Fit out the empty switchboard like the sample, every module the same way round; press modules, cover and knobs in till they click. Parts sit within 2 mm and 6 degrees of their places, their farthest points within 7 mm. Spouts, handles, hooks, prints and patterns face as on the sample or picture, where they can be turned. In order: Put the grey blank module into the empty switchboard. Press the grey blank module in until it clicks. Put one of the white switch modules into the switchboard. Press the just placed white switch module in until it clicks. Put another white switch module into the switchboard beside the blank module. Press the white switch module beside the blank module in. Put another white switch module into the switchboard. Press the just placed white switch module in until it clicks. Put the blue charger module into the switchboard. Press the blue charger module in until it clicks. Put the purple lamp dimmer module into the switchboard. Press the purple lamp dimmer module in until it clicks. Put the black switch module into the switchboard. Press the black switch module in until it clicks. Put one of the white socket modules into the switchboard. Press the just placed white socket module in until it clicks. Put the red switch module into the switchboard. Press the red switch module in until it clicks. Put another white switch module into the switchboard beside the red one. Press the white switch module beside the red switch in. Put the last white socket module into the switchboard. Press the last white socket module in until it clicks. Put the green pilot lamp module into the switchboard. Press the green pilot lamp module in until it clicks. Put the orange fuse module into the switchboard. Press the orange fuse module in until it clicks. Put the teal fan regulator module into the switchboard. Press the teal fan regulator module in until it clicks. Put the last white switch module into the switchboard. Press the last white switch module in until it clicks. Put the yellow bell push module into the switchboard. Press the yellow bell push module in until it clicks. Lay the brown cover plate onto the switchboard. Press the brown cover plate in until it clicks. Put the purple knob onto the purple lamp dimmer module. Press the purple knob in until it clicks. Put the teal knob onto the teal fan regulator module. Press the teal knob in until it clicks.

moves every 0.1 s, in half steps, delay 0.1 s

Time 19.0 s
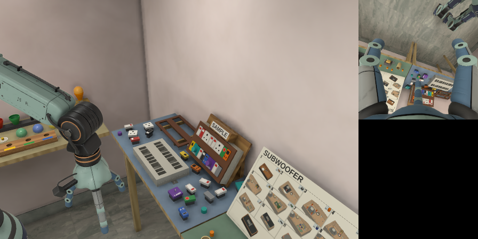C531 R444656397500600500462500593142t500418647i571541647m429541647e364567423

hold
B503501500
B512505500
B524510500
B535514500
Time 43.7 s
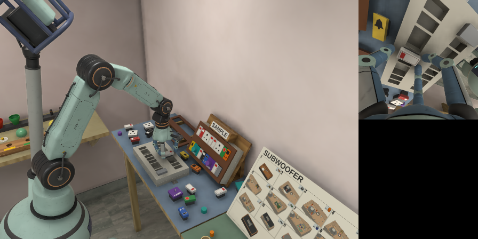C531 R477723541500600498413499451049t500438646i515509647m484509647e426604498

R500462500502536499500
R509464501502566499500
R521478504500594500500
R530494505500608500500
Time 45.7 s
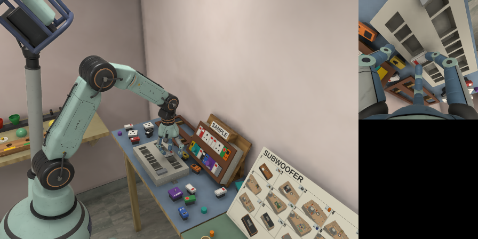C531 R483719542500600500419500559051t500438646i519511648m485509647e428605498

R502498499
R502496499
R500490500i500501500
R500486500
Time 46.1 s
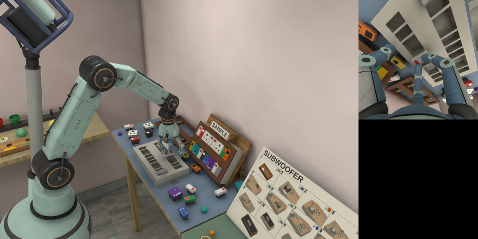C531 R484719542500600500419500559048t500438646i515508646m485508646e428605498

hold
hold
hold
hold
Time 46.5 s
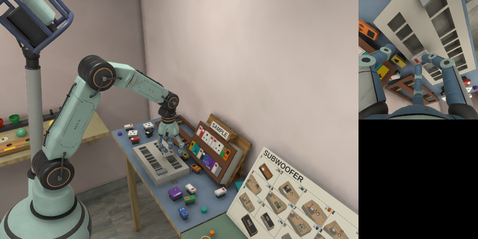C531 R484717542500600500419500559048t500438646i515509646m485508646e427605498

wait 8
R500506500
R498514501
R498518501
R500520500
R500522500
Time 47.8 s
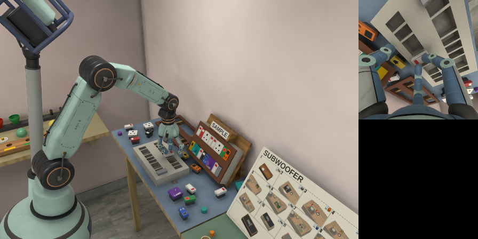C531 R484719542500600500419500559048t500438646i515509646m485508646e428605498

R500528500i501500501
R500538500i502501502m499501501
R502546499i502501504m499502503
R501546497i499501504m500503504
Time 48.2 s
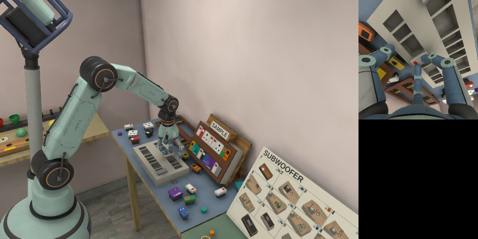C531 R483721543500600501419500559047t500438646i514507644m485507645e430607499

R502532499i498500503m501503504
R503508497i496501503
R503484497
R502482499i502501500m497501500
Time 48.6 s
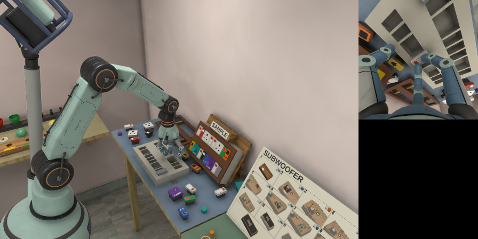C531 R483722542500600500419500559046t500438646i513508646m487508647e429606499

hold
hold
R500500500m499500500
Rt500515500i510506500
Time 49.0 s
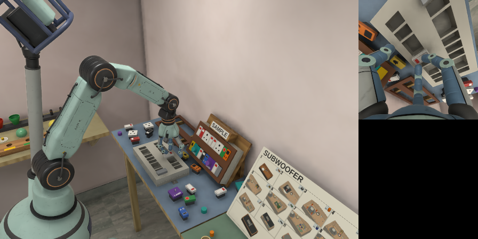C531 R484719542500600500419500559048t500438646i515509646m485509647e428605498

Rt500529501i513508501
Rt500524502i518510503
Rt500522501i519511502
Rt500520499i519511501
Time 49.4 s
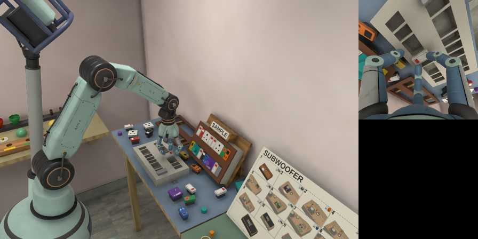C531 R484719542500600500419500559043t500464648i530517649m484509647e428605498

Rt500516498i517510499
Ri515509498
hold
hold
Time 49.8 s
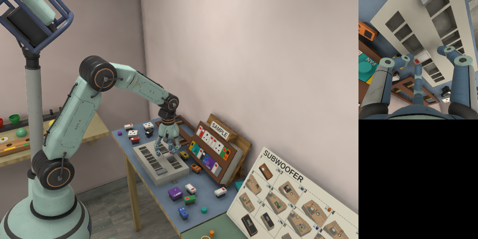C531 R484719542500600500419500559045t500482647i548528648m484509647e428605498

hold
R506492489500516500500
R515486473500536500500
R526488453500562500500
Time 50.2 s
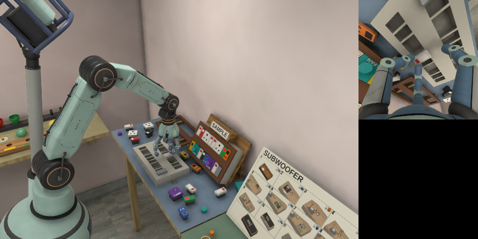C531 R484719541500600499422500563049t500483646i553531647m484509647e428605498

R538492438500586500500
R543496429500598500500
R543500425500602500500
R545500424500604500500
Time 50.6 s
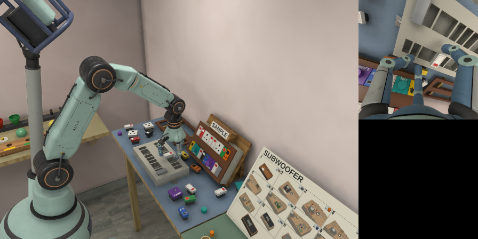C531 R491717529500600500469500595049t500483646i553531647m484509647e429604493

R545500424498604501500
R545500424498606501500
R545500424497606499500
R542500423497604499500
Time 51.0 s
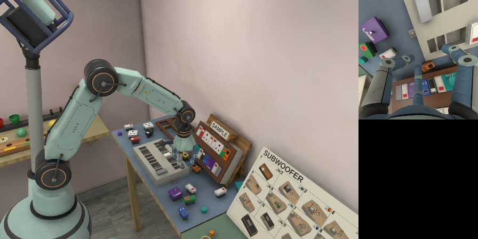C531 R501717512499600500546500589049t500483646i553531647m484509647e433605488

R543500425499604498500
R545500424500606500500
R546500426500604500500
R548502425498606501500
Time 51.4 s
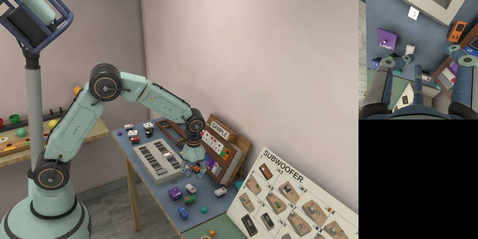C531 R511717496500600500595500531049t500483646i553531647m484509647e438607483

R553502434497600499500
R568506460497582499500
R577512489499556498500
R557528503500530500500
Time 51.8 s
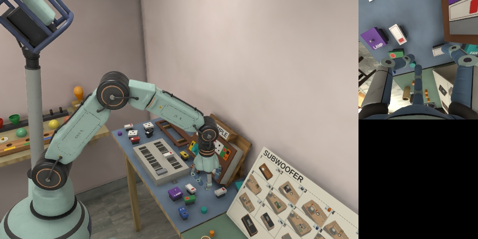C531 R523717482499600500592501461049t500483646i553531647m484509647e446613478

R526536507
R509526505499500498500
hold
hold
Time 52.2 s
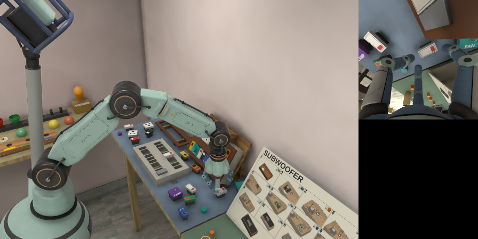C531 R531723483500600500586500449049t500483646i553531647m484509647e453621479

hold
R499512503
R499524503499500498500
R499530503
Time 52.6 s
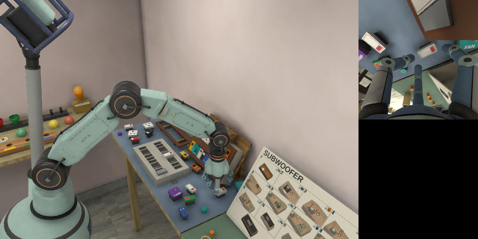C531 R531724483500600500586500449049t500483646i553531647m484509647e453621479

R499526503
R500514500
R500504500
hold
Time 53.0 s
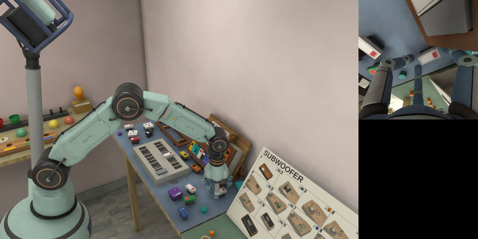C531 R530729484500600499586499449049t500483646i553531647m484509647e455623479

hold
Rt500508500i488492500m507496500
hold
Rt500506500
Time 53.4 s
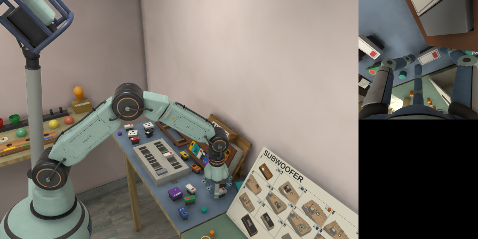C531 R530729484501600500586499449036t500488647i546526647m488507647e455623479

Rt500503500i493496499
Rt500504499i489494498m504498498
Rt500506498i486492497m506497497
Rt500507497i483491497m508497497
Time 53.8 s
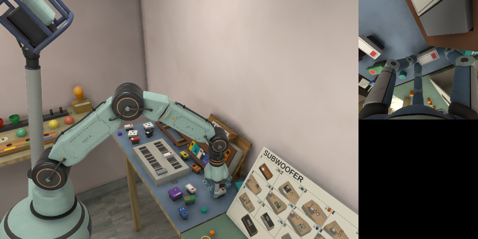C531 R530729484501600500586499449033t500489648i544526647m489505647e455623479

Rt500508496i481489496m509497496
Rt500509495i480487496m511498496
hold
hold
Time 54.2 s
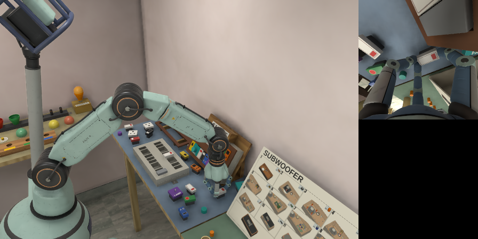C531 R530729484501600500586499449031t500490647i543526646m490504647e455623479

R500480500
R498456501
R491428504
R480410510
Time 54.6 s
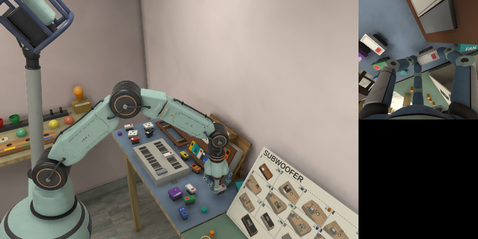C531 R530723484501600500586499449031t500490647i543526646m491504647e453621479

R459406521
R433422533
R415452545
R402480550
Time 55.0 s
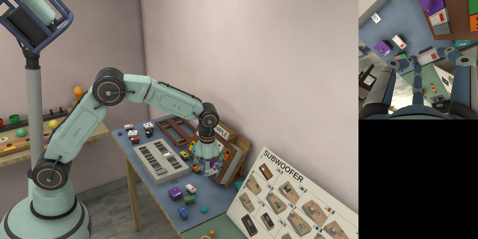C531 R519705489501600500586499449031t500490647i543526646m491504647e441609480

R394494553
R392498554501502502500
R394500553
R397502554
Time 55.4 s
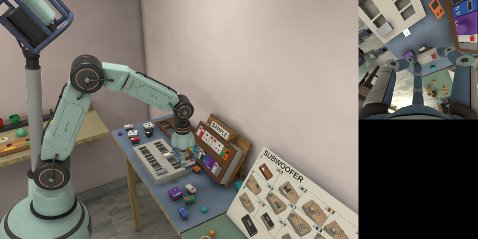C531 R497703501501600499586499448031t500490647i543526646m491504647e424599482

R397506554
R400514551
R412538544
R435558532
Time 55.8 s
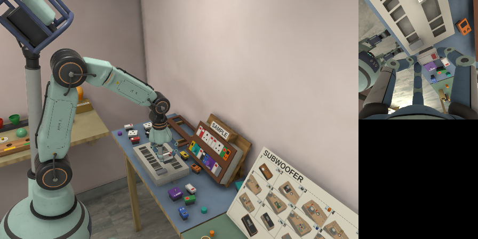C531 R475706512501600499586499448031t500490647i543526646m491504647e411593481

R462560519
R486546508
R496526501
hold
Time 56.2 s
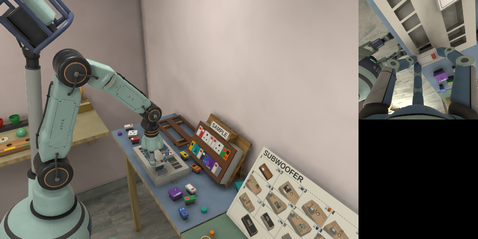C531 R468717516500600500586499448031t500490647i543526646m491504647e413594483

hold
hold
R503502501
R503506501498496501500
R502510499496494500500
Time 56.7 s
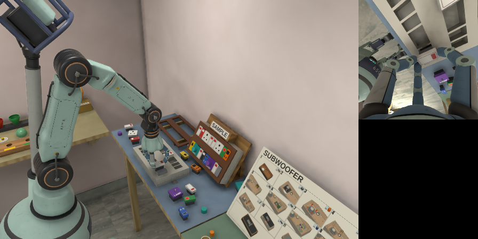C531 R468718516500600500586500448031t500490647i543526646m491504647e413594484

R500510500
R500508500
R500508500
R500506500
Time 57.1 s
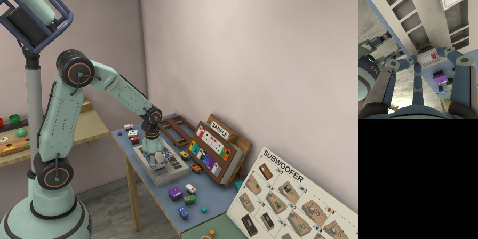C531 R468720516501600498587499451031t500490647i543526646m491504647e415595485

R500504500
hold
hold
R500490500
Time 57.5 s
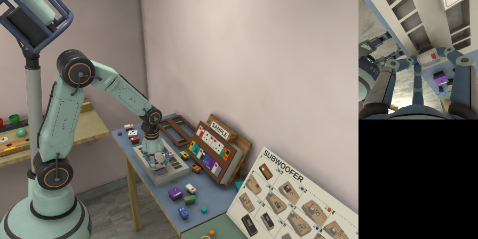C531 R468720516501600498587498451031t500489647i543526646m491504647e415595485

R500480500
R500484500
R500496500498498501500
hold
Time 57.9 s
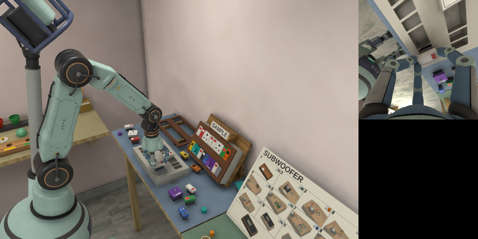C531 R468718516501600498587498451031t500489647i543526646m491504647e414595484

hold
hold
R500500500
R501502502499502503500
R501504502500504504500
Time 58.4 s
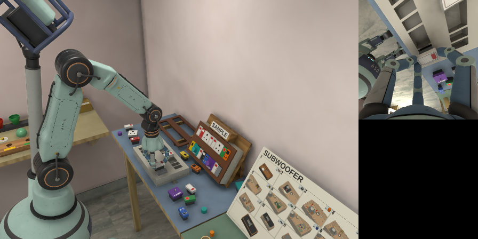C531 R468718516500600497587498451031t500489647i543526646m491504647e414595484

R501508502499502503500
R500510500
R500508500
R500506500
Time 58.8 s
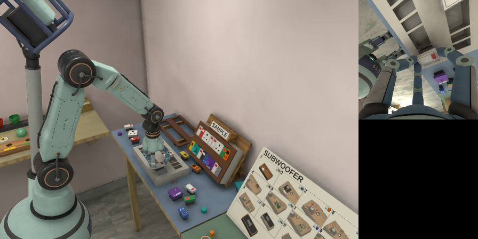C531 R468720516498600496587500450031t500489647i543526646m491504647e416596485

R500504500
hold
hold
R499514498
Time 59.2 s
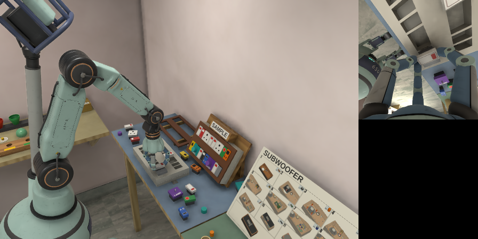C531 R468720516498600496587500450031t500489647i543526646m491504647e416596486

R499526498501500502500
hold
R500504500t500501500i496496501m501502499
R499498498i493494501m501503498
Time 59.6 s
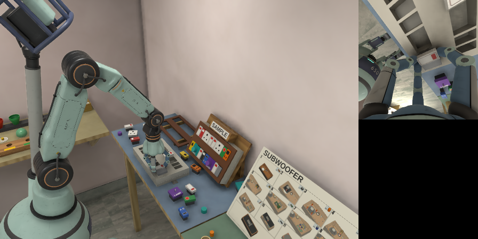C531 R468723516498600497587500450031t500490647i543526646m491504647e418597487

R500500500t500502500i491492501m502504497
Rt500504499i487490500m503504497
Rt500505498i484488498m505504498
Rt500494499i499498501m497506498
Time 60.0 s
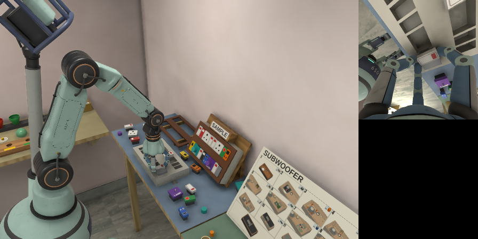C531 R468723516498600497587500450033t500489648i544526647m490505646e418597486

Rt500487498i507502501m493508498
Rt500487497i513506500m492508498
Rt500490500i517509498m489507501
Rt500501501i508505498m497499502
